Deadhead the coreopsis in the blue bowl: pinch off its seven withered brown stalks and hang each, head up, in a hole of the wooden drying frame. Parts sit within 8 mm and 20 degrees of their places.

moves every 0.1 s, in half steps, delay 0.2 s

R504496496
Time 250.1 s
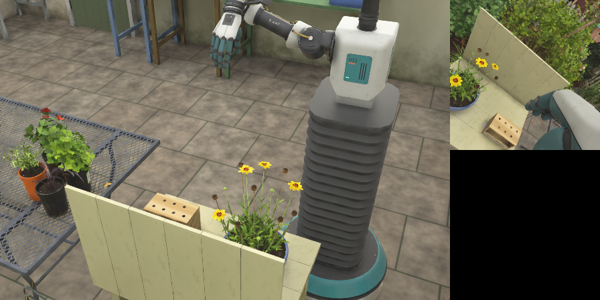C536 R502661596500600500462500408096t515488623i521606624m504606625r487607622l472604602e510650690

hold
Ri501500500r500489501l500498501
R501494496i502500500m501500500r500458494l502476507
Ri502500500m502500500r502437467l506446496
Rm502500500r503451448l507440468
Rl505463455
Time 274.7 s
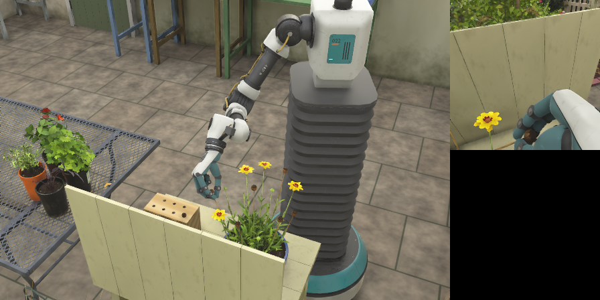C536 R488736511533576444414500449000t516543621i523553624m506551623r490540559l479540554e509724627

Rt499494504i501499502
Rt499497503i501497501
R499500504501500501500t499502501
R491504508t500503499i499497499m500498499
R480510520507500504500t501509497i498495498m499495498r500500498l500501498
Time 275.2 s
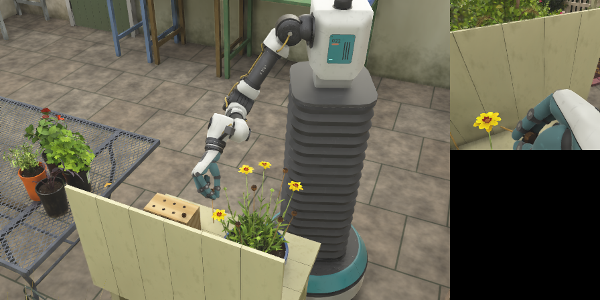C536 R488736512533576445414500449000t515540624i524552626m507551625r490540566l479539560e509724627

R467516529515498507500t501514495i498493497m499493497r500500497l501500497
R459522535524498510500t501517493i498492496m499492496l501500497
R456524535530498513500r500500497l501500497
R457524533531496515500r500500497
R459522532532496516500l500500498
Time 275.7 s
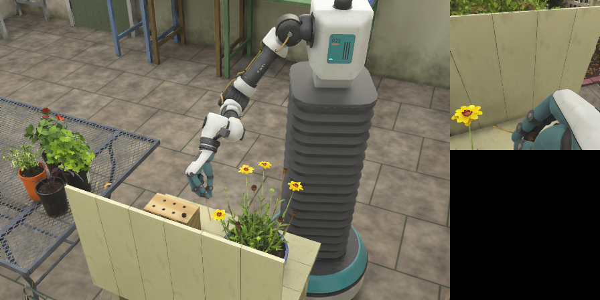C536 R481740517530583453415501448000t515543624i523550625m506549625r491540564l479539557e504721630

R460522533534496515500r500500497l500500498
R463522531535496516500l500501498
R461520529532498516500r499500497l500501498
R463522531532498516500r499501498l500501498
R460524533532496516500
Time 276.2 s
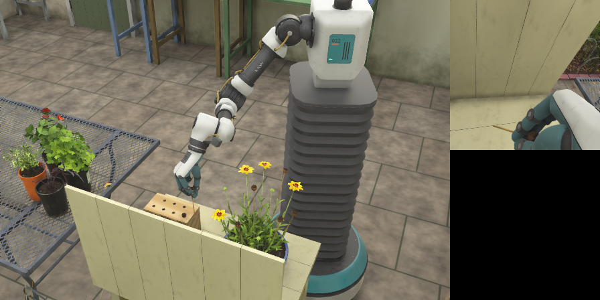C536 R470747526520596479416506446000t515544623i524550625m507549625r491540559l479539554e502718627

R459526532532496516500r500501499l500501499
R456526535531498515500r500501499l500501499
R459526535527498513500
R466520531520498509500r500501499
R474514522511498506500r500502499
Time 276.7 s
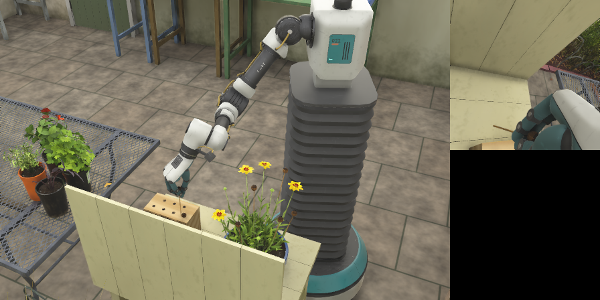C536 R458755536507599508416510446000t515544623i524550625m507549625r490541557l478541551e504718620

R486504514
R494500508
hold
R503496500
hold
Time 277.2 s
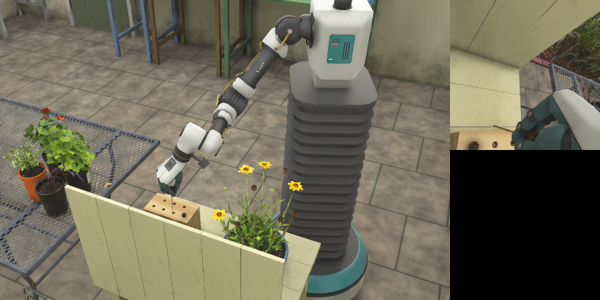C536 R452759541502598517417512446000t515544623i524550625m507549625r490543556l478541551e503718620

R503498503501500501500
R501500513508500500500
R500504523516500499500
R498506527518500499500
R498506527518500502500
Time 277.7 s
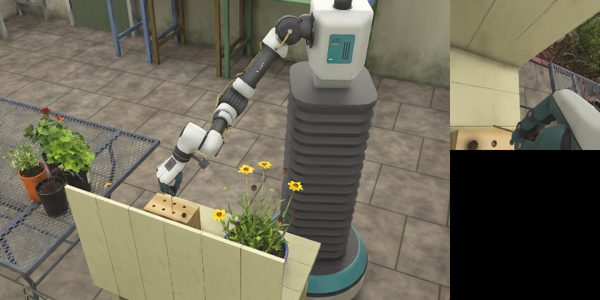C536 R452759542502598520417512446000t515544623i524550625m507549625r490543556l478541551e504718620

R498502518513500502500
R501498507
hold
hold
hold
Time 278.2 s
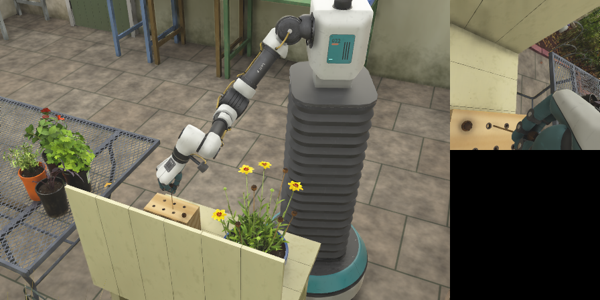C536 R451761547502595531417519448000t515544623i524550625m507549625r490543556l478541551e504718618

hold
R506504500
R508510500
R504516501
R500516503
R497514503
R499514504
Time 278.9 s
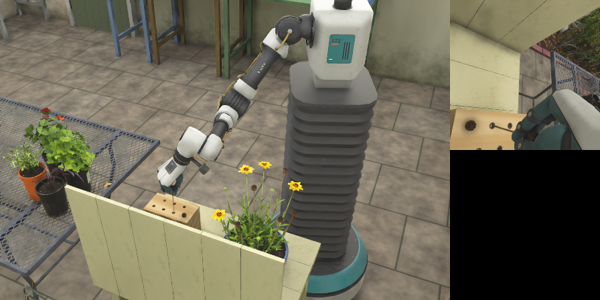C536 R452763547502595531417519448000t515544623i524550625m507549625r490543556l478541551e505718618

R500512503
R501510501
R501504501
hold
hold
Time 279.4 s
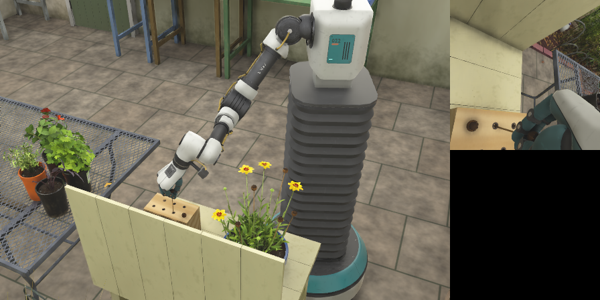C536 R451767547502595531417519448000t515544623i524550625m507549625r490543556l478541551e506719618

hold
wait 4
R503506500
R503518497
R503532494
R504540493
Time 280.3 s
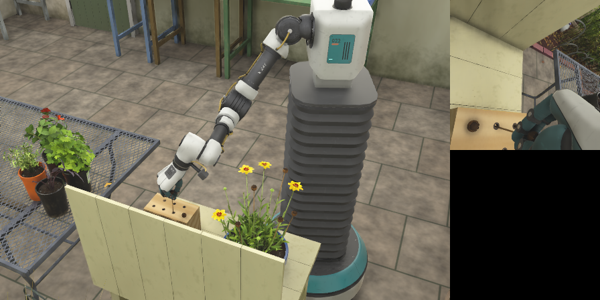C536 R451769547502595531417519448000t515544623i524550625m507549625r490543556l478541551e507719617

R504542493
R503538494
R503528497
R503516500t501514494i498492497m499494496
Rt501507497i499498499m499499498r500499502l500499501
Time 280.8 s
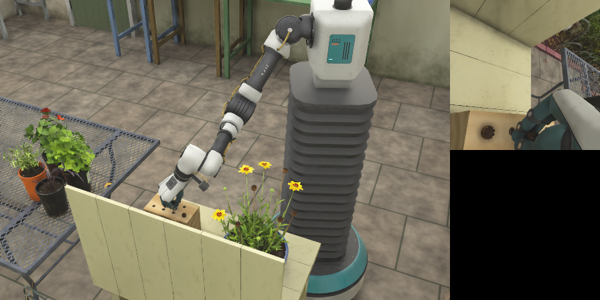C536 R451779545502595531417519448000t515544623i524550625m507549625r490543556l478541551e511720613

R500498500t500494500i500508501m500510500r500499504l501499503
Rt499485501i500514500m500516501r500497507l501498507
Rt499484501m500515501r500498507l500499504
Ri501511500r500499505
Ri500509500m500504500l500500502
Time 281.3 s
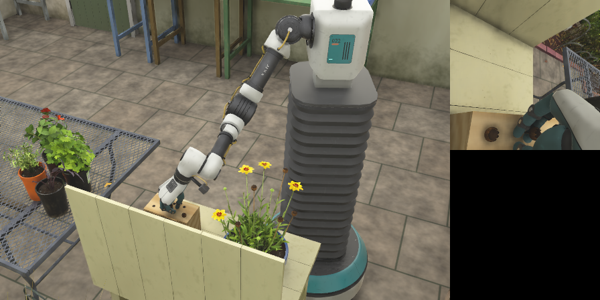C536 R451781545502595531417519448010t515535624i524558625m506562625r490540562l479539556e512720612

Ri500507500m500501500r500500502
Ri499506501
R503496500m500499500l501500501
R501496499
R500496497l500500501
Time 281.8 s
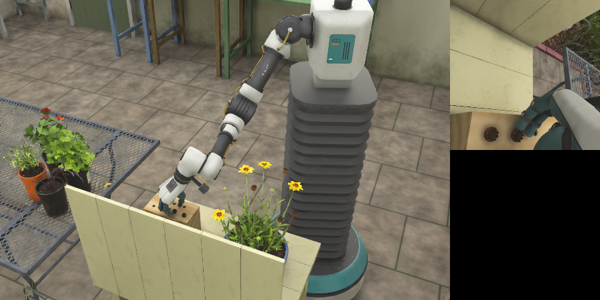C536 R451781545502595531417519448025t515527624i523567625m506567625r490540566l478539559e512720612

R499496496i501502501
R499496496i501501501
R500496494
R500496494i501500500
hold
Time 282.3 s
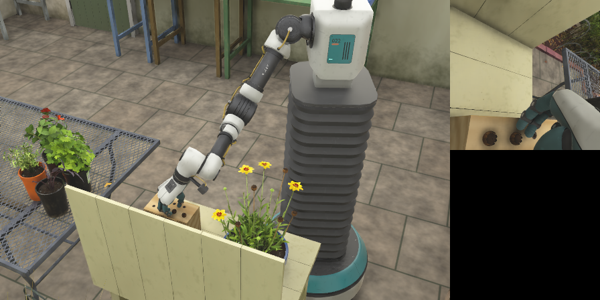C536 R450781544502595531416519448025t515527624i523568626m506566625r490540566l478539560e512720610

hold
R501496501i500499500
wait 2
R501482501t501502500i500499500m500499500
R503464500499500499500t501507499i499496499m500497499r500500498l501500498
R507436496494498497500t501511497i499494498m500495498r500500497l501500497
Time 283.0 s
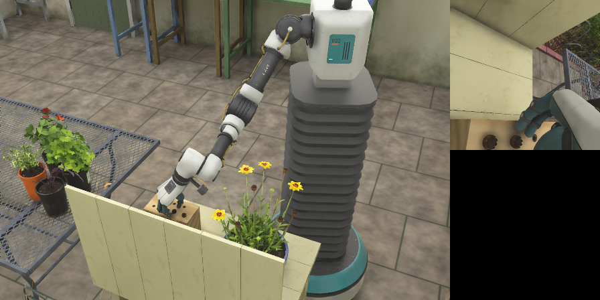C536 R450781543502595531417519448025t515527624i524567625m506566625r490540566l478539560e512719609

R516418487492496494500t500498500i500501500m500501500r499500500l500500501
R527406473486492491500i500503501r500500502l500500502
R539404462482492487500t499493502
R544404454480490486500m500501501
R547404448479490484500
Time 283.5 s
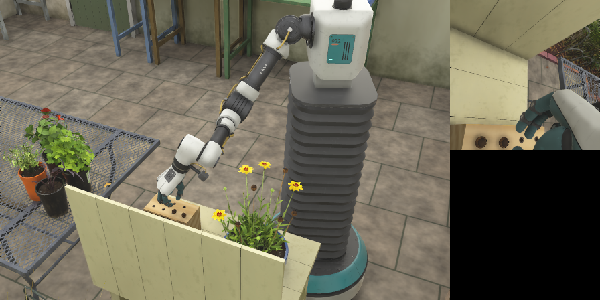C536 R453766540505597525419519445020t515530623i523565625m506565624r490540566l479539559e508718613

R547410448476488484500
R549412447475488483500
R552418447475488483500
R555422441475488483500
R560430436473486481500
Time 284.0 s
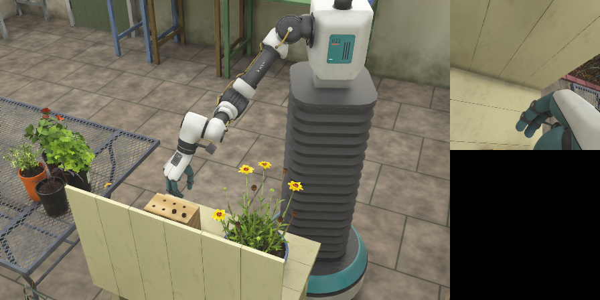C536 R465743526516598507427517434024t515527624i523566625m506566625r490540567l479539560e504714611

R563440430473486481500
R567458426475488483500
R570474423476490484500
R573488420478490486500
R575498419479490487500
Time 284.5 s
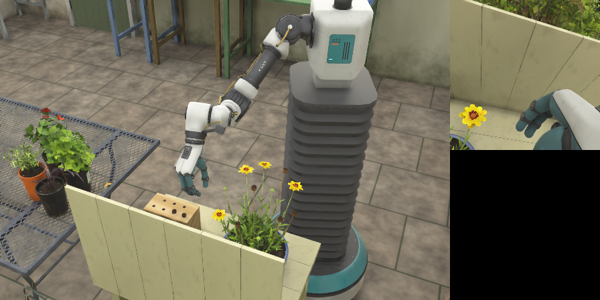C536 R480727508532594488438511423024t515527624i523566625m506566625r490540567l479539560e507711603

R570504426482492490500
R562506434485494493500
R546504452490496496500
R532502469494498497500
R516498487
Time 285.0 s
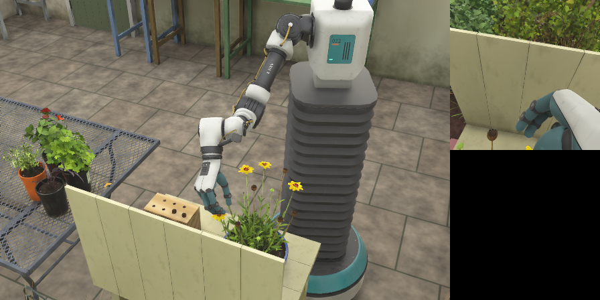C536 R498727488543587476445504417024t515527624i523566625m506566625r490540567l479539560e519710591

hold
hold
R501496501
hold
R507504499
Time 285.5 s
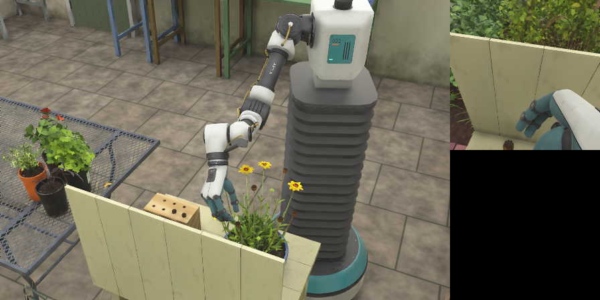C536 R502728483544586474446503416024t515527624i523566625m506566625r490540567l479539560e523710588

R513518496
R518528493
R521532493
R518526493
R511518497
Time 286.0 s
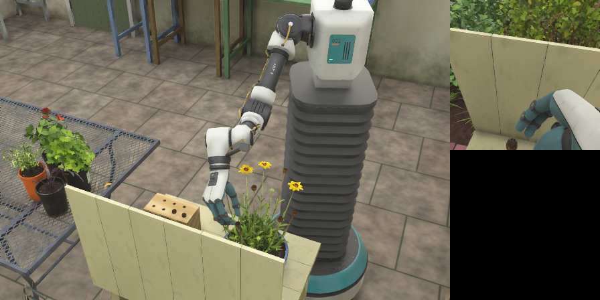C536 R503731482544586474446503416024t515527624i523566625m506566625r490540567l479539560e525710588

R507504499
hold
R503496503
Rt500506500i500495500m500495500
hold
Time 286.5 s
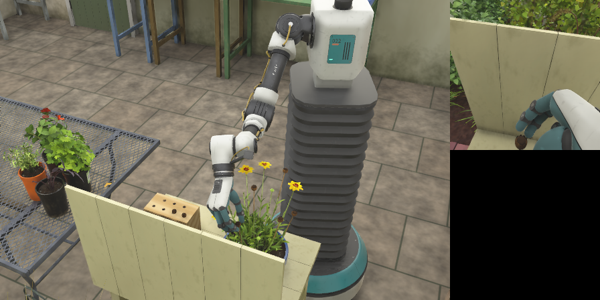C536 R506736481544586474446503416024t515527624i523566625m506566625r490540567l479539560e527711587

Rt500505500i500495500m500494500
Rt500505500i500495500m500494500
Rt500504500i500495500m500494500
Rt500500499i500494500m500497500
Rt500505498i500498499m500498498r500500499
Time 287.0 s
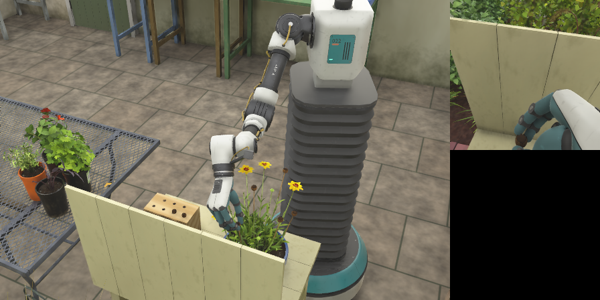C536 R506736481544586474446503416010t515534625i523560626m506559626r490540567l479539560e527711588

Rt501513496i499496498m500496497r500500497l500500498
Rt502519494i499494497m500493496
Rt502518494r500500497l501500497
Ri499492497m499491496r500500497
Ri498492497r500500497l501501497
R501490501r500500497
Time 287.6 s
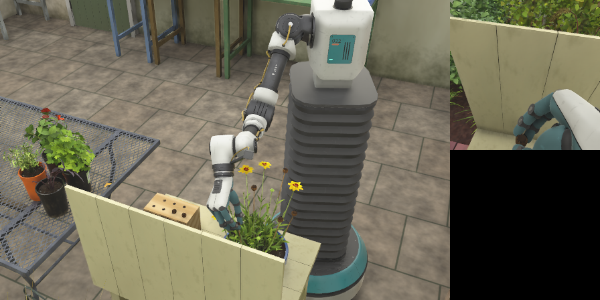C536 R506736481544586474446503416007t515536624i524558625m507558625r490540563l479539557e527711588

R503488500r500500497l500500498
Rr500500497l500500498
R501492501
Rr499501498l500501498
hold
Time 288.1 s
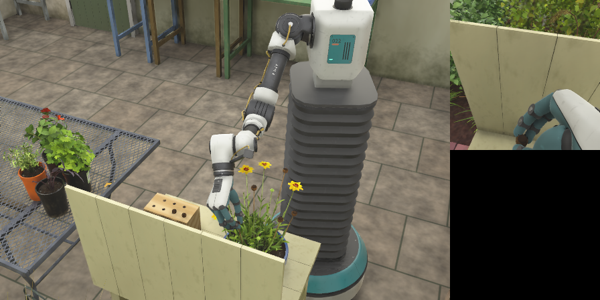C536 R506735480544586474446503416007t515536624i523557625m506557625r491540559l479540554e527711587

R503496503
Rr500502499l500501499
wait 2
R501480499
R499462496500502500500
R493434501499506501500
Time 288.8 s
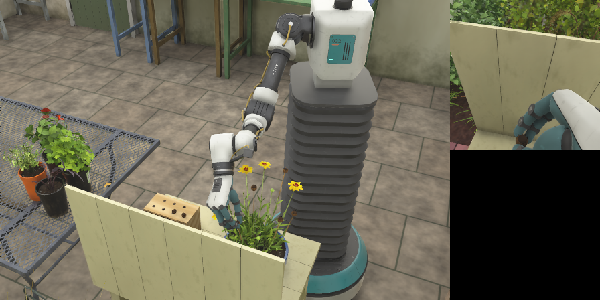C536 R506734481544586474446503416007t515536624i523557625m506557625r490542556l478542551e527711587

R488418517499510504500
R482428554497516506500
R479456590499518504500
R476480613499520504500
R476492618497522506500
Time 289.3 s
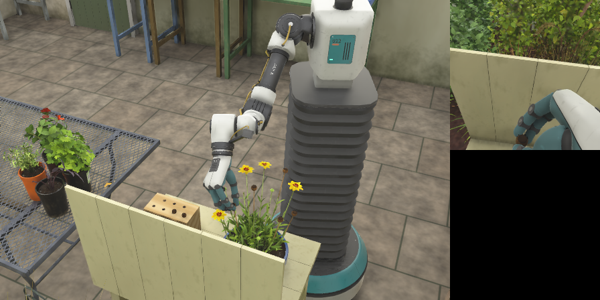C536 R502719486539587469438500421007t515536624i523557625m506557625r490542556l478542551e524710588

R473506618498524507500
R466516614498526507500
R456524607497528508500
R449532600497526508500
R442540590497526508500
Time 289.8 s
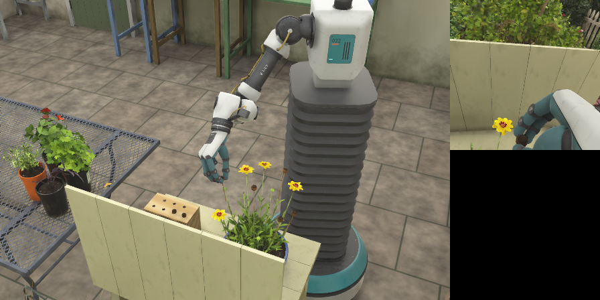C536 R493720515527588460423494437007t515536624i523557625m506557625r490542556l478542551e510721616

R435548583497526506500
R434552573497524506500
R431554564497524506500
R430560560497522506500
R434564556497520506500
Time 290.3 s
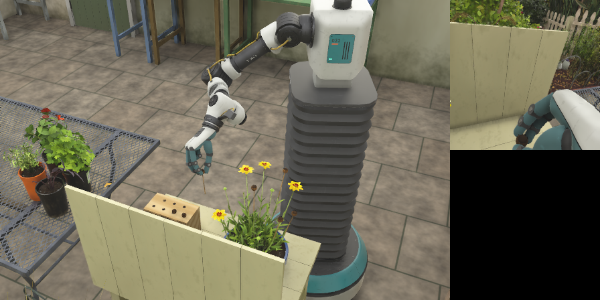C536 R477732536511588453411487456007t515536624i523557625m506557625r490542556l478542551e489707648

R444570549499518504500
R458572538499516504500
R476560521500512503500
R494542506500506503500
R501520499
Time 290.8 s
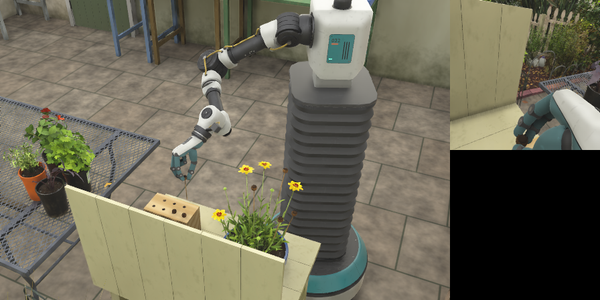C536 R461750548500587450406483470007t515536624i523557625m506557625r490542556l478542551e485698659

hold
R501498499
hold
hold
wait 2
R503498497
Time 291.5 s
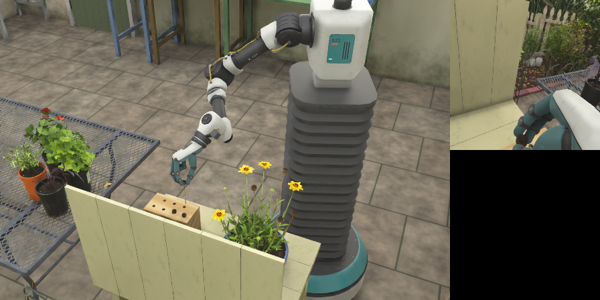C536 R461754549498587450406482472007t515536624i523557625m506557625r490542556l478542551e491707660

hold
R503498497
hold
hold
hold
R497506511
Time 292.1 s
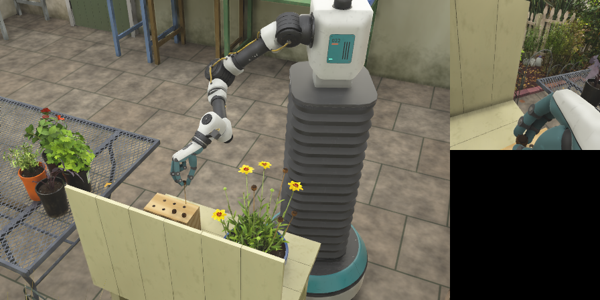C536 R461754548498587450406482472007t515536624i523557625m506557625r490542556l478542551e491708659

R494518520
R491524517500500497500
R494522506
R496520499500500500500
R500518497t500516494m500492497r500501499
R501512499
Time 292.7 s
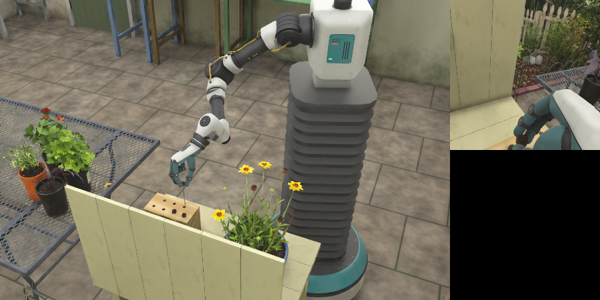C536 R459758551499587450405483472007t515536624i523557625m506557625r490542556l478542551e491707661

hold
R501498499
hold
hold
R501502499
R501504499
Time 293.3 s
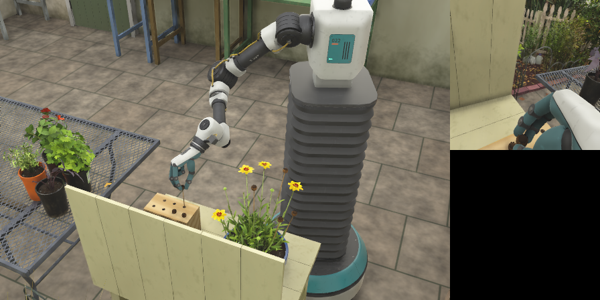C536 R459761551499587450406483472007t514536624i523557625m506558626r490543556l478542551e494711661

hold
R503498500
hold
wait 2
R503514497
R504536499
